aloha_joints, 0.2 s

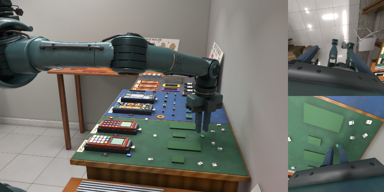R joints 102 76 -121 58 -77 75 -69, 408 -645 36, 0 0 -100, 75 -66 0, 18. L joints 122 49 -90 124 -58 98 -102, 313 162 269, 0 0 -100, 0 -100 0, 110. Torso joints 370. Base. Camera -349 -828 428, 83 44 -34, 47 -88 0
[2.135, 0.848, -1.565, 2.172, -1.016, 1.704, -1.776, 1.00, 1.774, 1.322, -2.111, 1.007, -1.338, 1.313, -1.205, 0.16, 0.370, 0.000, 0.000, 0.000]

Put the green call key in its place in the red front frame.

[2.135, 0.848, -1.566, 2.172, -1.016, 1.704, -1.776, 1.00, 1.752, 1.310, -2.111, 0.983, -1.327, 1.295, -1.206, 0.16, 0.370, 0.000, 0.000, 0.000]
